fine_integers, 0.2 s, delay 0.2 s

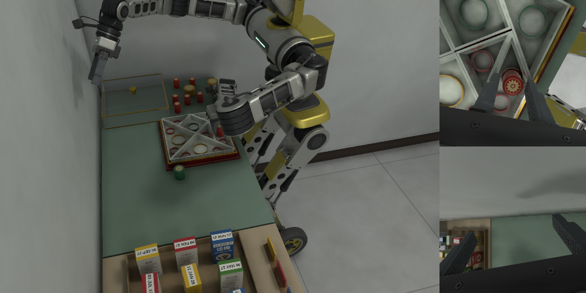R 659 31 1125, 50 40 -77, 10 -91 -41, 110. L 263 18 816, 3 -22 -98, -99 -10 -1, 37. Base. Camera 618 1032 1720, -24 -69 -68, -94 33 0
65871,3112,112490,-26105,265,-7364,11000,26293,1770,81613,22194,-20016,2547,3750,0,0,0

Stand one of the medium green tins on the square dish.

65875,3101,112491,-26103,269,-7361,11000,27392,2587,84127,22845,-19428,2446,3750,-16,1,0
